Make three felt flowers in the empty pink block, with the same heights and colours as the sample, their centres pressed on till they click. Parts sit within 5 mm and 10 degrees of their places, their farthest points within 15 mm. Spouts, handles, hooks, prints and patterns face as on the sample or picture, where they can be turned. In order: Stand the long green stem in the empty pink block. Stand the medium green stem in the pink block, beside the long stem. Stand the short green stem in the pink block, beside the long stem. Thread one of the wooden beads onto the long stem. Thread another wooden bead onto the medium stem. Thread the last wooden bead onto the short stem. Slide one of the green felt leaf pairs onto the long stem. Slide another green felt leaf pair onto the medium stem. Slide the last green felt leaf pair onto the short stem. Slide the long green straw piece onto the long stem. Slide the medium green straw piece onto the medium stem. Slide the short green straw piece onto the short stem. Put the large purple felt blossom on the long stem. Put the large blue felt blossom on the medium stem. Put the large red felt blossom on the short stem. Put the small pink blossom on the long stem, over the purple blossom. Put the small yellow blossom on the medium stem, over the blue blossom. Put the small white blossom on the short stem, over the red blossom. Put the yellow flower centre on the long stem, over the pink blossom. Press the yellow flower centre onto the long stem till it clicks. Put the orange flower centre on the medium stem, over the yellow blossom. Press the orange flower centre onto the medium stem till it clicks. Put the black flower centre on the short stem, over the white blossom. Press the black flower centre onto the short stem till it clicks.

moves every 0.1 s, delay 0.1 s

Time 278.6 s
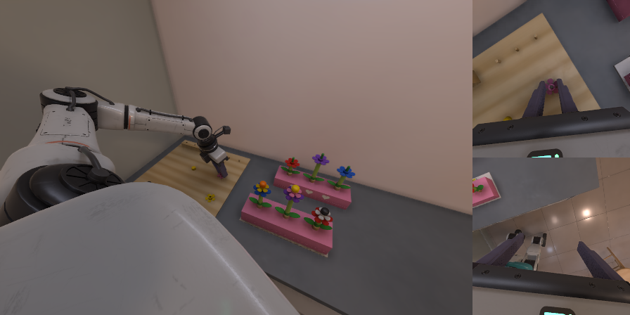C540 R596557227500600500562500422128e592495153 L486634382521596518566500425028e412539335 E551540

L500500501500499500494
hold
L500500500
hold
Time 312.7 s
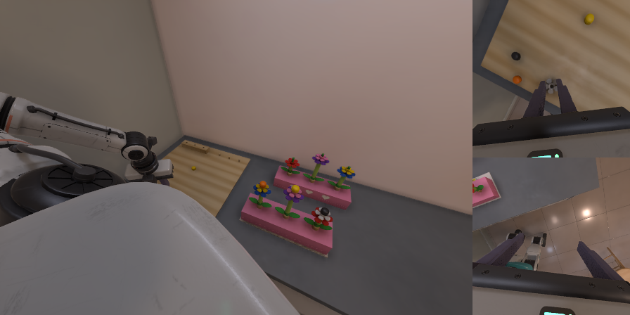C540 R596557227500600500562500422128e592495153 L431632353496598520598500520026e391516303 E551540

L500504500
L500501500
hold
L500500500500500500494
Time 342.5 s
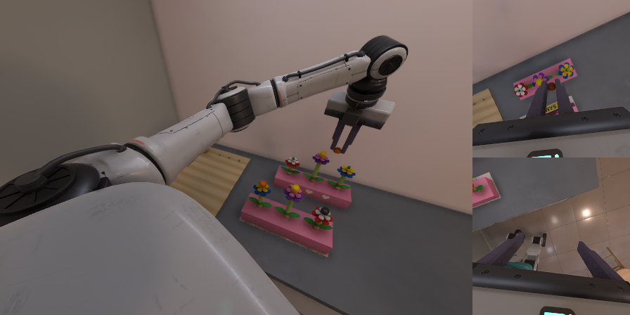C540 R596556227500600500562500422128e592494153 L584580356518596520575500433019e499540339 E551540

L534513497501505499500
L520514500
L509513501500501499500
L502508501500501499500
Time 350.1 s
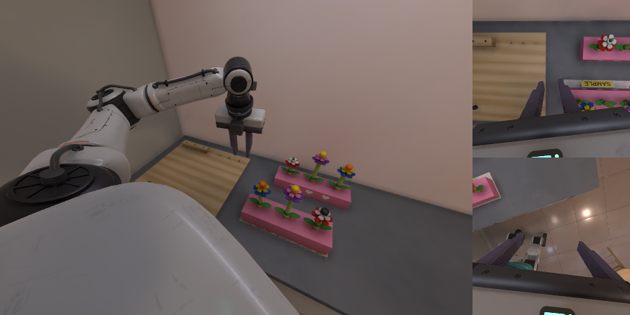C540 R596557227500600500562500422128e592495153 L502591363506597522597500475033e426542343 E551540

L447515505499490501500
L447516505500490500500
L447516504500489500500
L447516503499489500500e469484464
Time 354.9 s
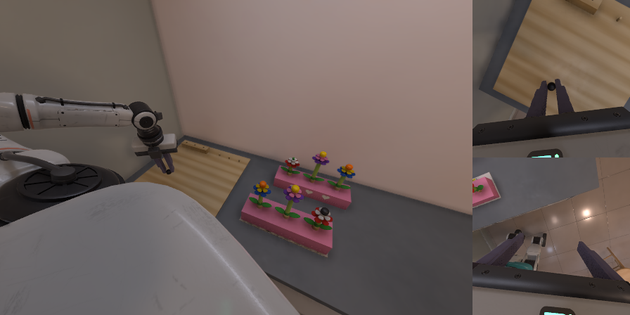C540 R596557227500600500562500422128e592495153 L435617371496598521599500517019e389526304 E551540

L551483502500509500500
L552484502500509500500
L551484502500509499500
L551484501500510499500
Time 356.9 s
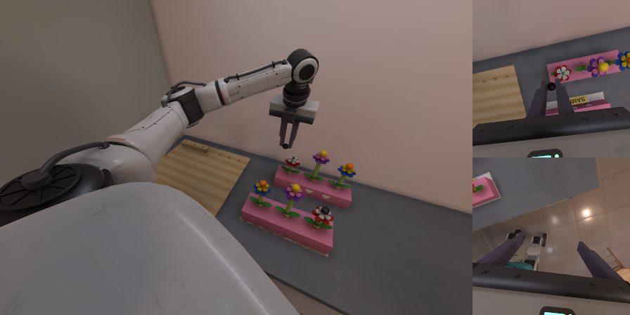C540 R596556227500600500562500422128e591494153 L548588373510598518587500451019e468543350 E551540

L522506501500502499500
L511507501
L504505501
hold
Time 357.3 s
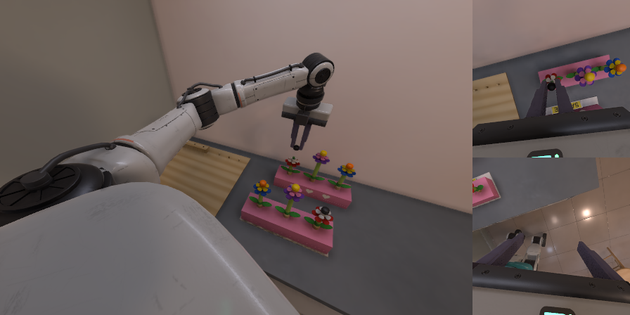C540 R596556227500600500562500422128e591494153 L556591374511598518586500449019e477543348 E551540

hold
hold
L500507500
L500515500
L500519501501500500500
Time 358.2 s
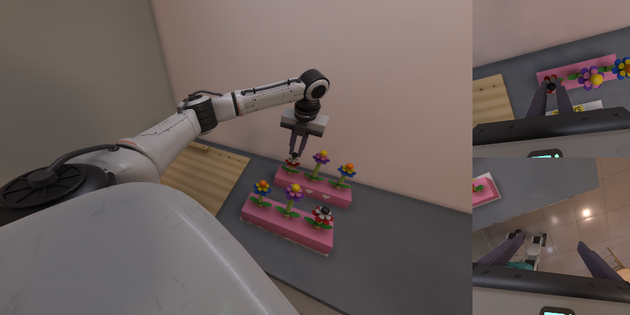C540 R596556227500600500562500422128e591494153 L557600374511598519586500449019e476548348 E551540

L500507500
hold
hold
hold
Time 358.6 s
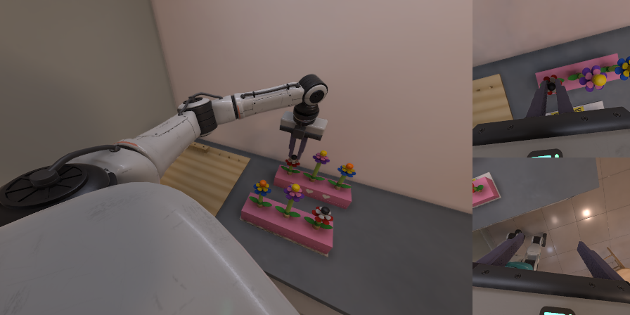C540 R596556227500600500562500422128e591494153 L557602374511598519586500449019e476549348 E551540

L499503500500500500510
L499503500500500500506
hold
hold
L501499500
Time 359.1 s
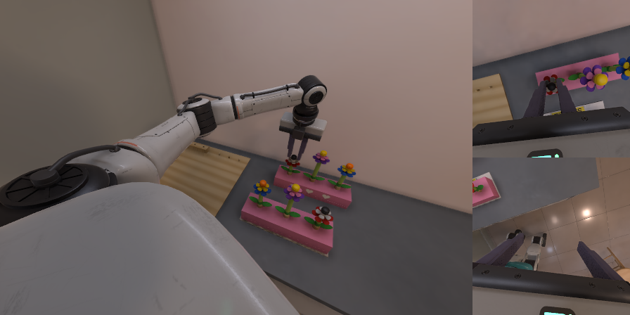C540 R596556227500600500562500422128e591494153 L556603374511598519586500449025e476549348 E551540

L501491500
L501485499e502491500
L501488501e503492500
L502494502e504494500
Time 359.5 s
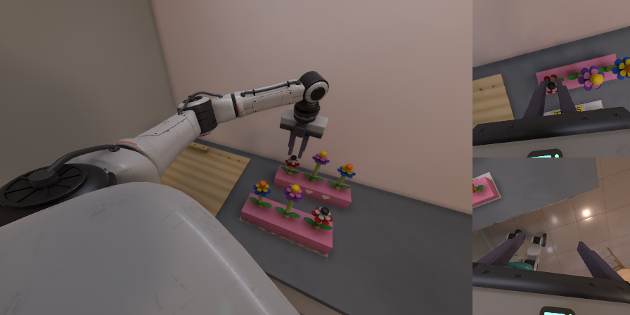C540 R596557228500600500562500422128e592495153 L557600374511598519586500449025e476549348 E551540

hold
hold
L500500500
L500500500500500500475
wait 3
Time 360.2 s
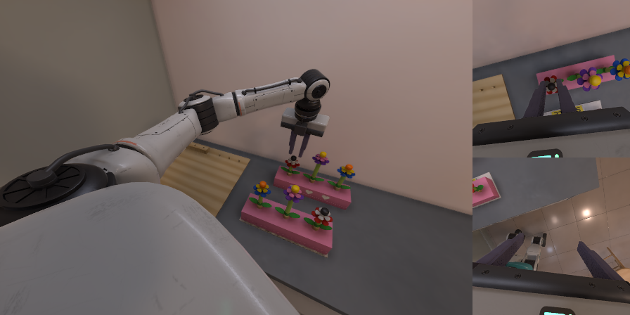C540 R596557227500600500562500422128e592495153 L557599374511598519586500449025e477547348 E551540

hold
hold
hold
hold
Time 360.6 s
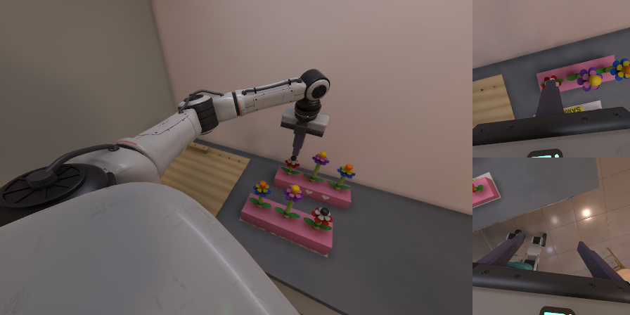C540 R596557227500600500562500422128e592495153 L557599374511598519586500449000e477547348 E551540

L500502500
L500506500
L499510500
L498512501499500501500
L497515502499500502500
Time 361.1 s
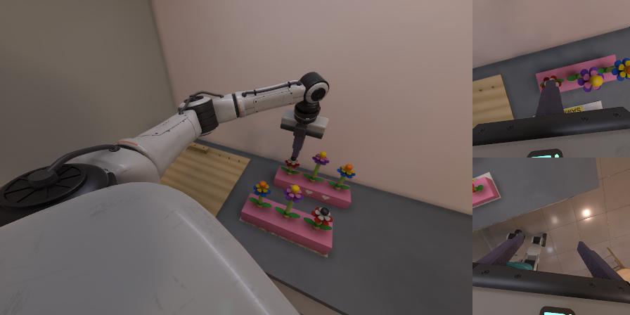C540 R596557227500600500562500422128e592495153 L557601374511598519586500449000e477548348 E551540

L497519502499500503500
L497523502498500503500
L496527502498500503500
L496530502
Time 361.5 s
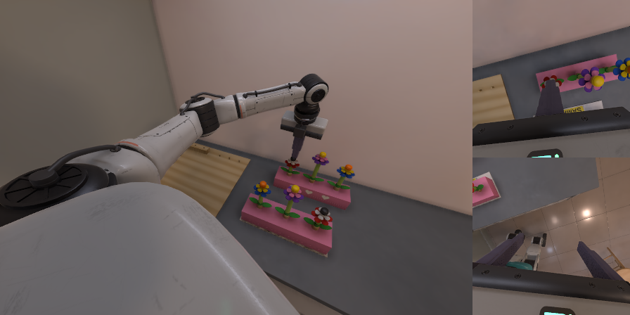C540 R596557228500600500562500422128e592495154 L557602376511598518586500449000e478549349 E551540

L495532502499500504500
hold
hold
hold
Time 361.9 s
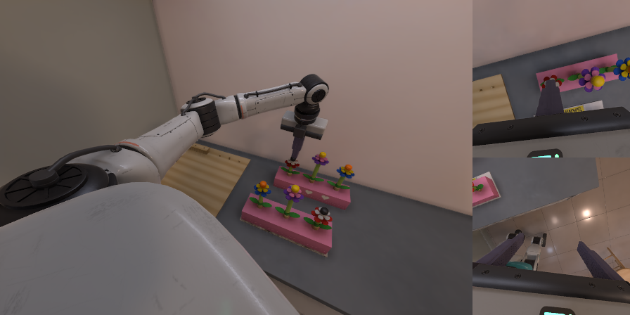C540 R596557228500600501562500422128e592495154 L558602376510598518586501448000e479549349 E551540

L497526502
L498518501
L499511501
L500504501
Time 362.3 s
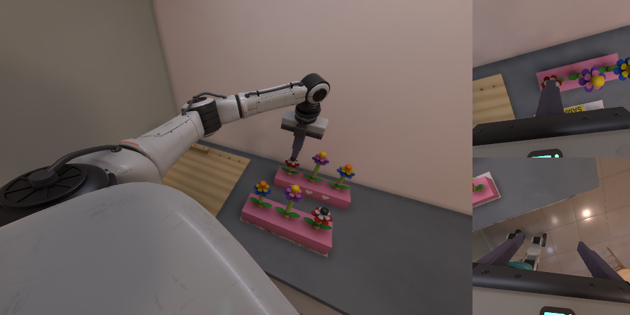C540 R596557228500600500562500422128e592495153 L557601375509598518586502448000e479548348 E551540

L500500500
L500497499
L499494496
L497490493500500500540
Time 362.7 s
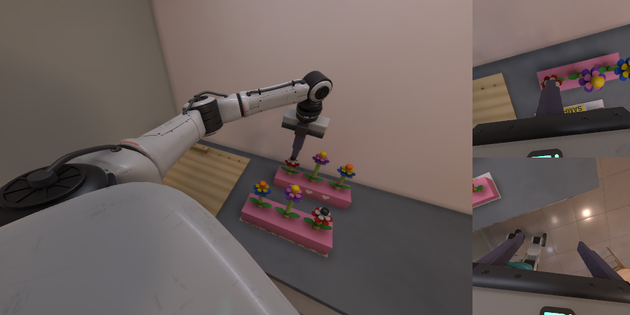C540 R596557227500600500562500422128e592495153 L557601374507598517586503449000e480548347 E551540

L493481489501500499540
L491472487502500498540
L491463488504500496540e484485505
L491457490505500495540
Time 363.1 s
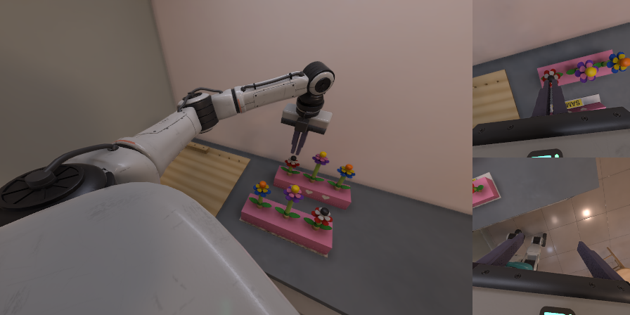C540 R596557227500600500562500422128e592495153 L554593370509598519586502449017e476545348 E551540

L489456491505500496522
L488460492505500496500
L487471490504500497500
L486480489503500498500e486489502
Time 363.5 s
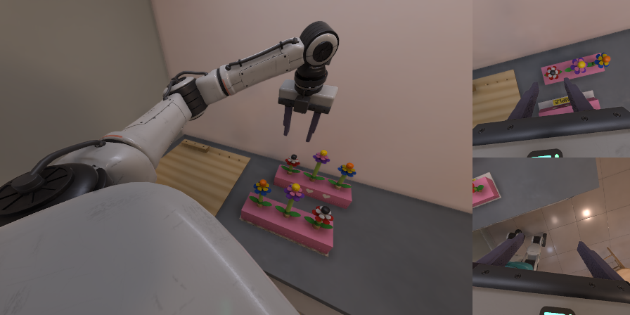C540 R596555227500600500563500422128e591494153 L550573366516595527586500449060e470537350 E551540

L490489491e488489501
L493497494e492491500
Le496498500
L500499499
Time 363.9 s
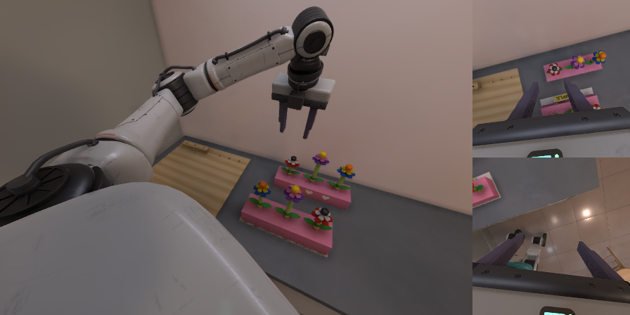C540 R596557227500600500562500422128e592495153 L545568362518594530586500449060e465534350 E551540

hold
hold
L500501500
hold
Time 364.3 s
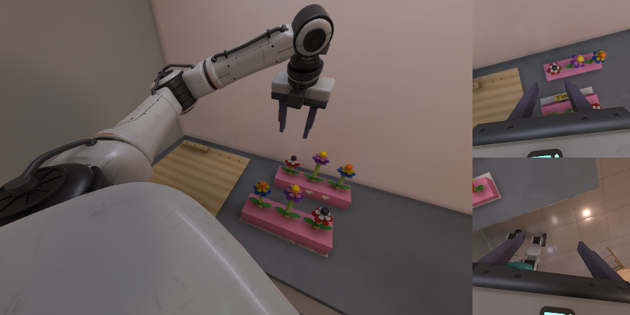C540 R596557227500600500562500422128e592495153 L545568362518594529586500449060e464534350 E551540

hold
hold
hold
hold
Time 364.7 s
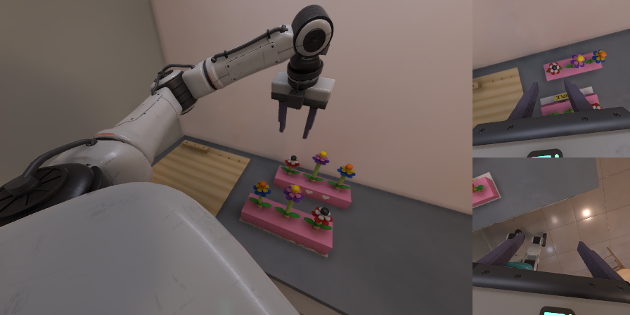C540 R596557227500600500562500422128e592495153 L545568362518594529586500449060e464534350 E551540

hold
hold
hold
hold
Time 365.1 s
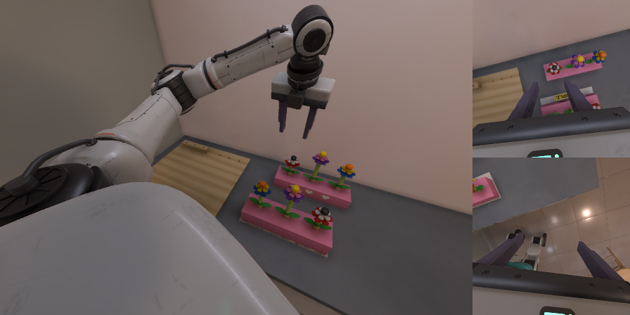C540 R596557227500600500562500422128e592495153 L545568362518594529586500449060e464534350 E551540

done
